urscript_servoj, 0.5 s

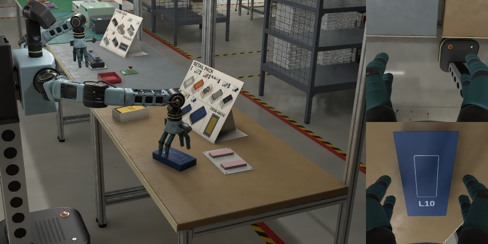R joints 107 67 -116 63 101 -84 152, 498 -539 56, 0 0 -100, -93 -37 0, 108, tips 19 -62 131, 19 62 131, -19 62 131, -19 -62 131. L joints -37 87 66 123 104 -115 123, 331 385 198, 0 0 -100, 0 -100 0, 112, tips 19 66 131, 19 -66 131, -19 -66 131, -19 66 131. Torso joints 593. Base. Camera -232 -2322 962, 37 85 -38, 92 -39 1
servoj([1.8637, 1.1665, -2.0311, 1.0930, 1.7617, -1.4576, 2.6526]) # right
rq_move(9) # right
set_thumb([0.019, -0.062, 0.131]) # right
set_index([0.019, 0.062, 0.131]) # right
set_middle([-0.019, 0.062, 0.131]) # right
set_ring([-0.019, -0.062, 0.131]) # right
servoj([-0.6541, 1.5132, 1.1538, 2.1389, 1.8156, -2.0118, 2.1477]) # left
rq_move(0) # left
set_thumb([0.019, 0.066, 0.131]) # left
set_index([0.019, -0.066, 0.131]) # left
set_middle([-0.019, -0.066, 0.131]) # left
set_ring([-0.019, 0.066, 0.131]) # left
set_torso([0.593])
set_base([0.000, 0.000, 0.0000])

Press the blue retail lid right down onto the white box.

servoj([1.8595, 1.1688, -2.0316, 1.1008, 1.7567, -1.4483, 2.6599]) # right
set_middle([-0.019, 0.062, 0.132]) # right
set_base([0.000, 0.000, -0.0001])
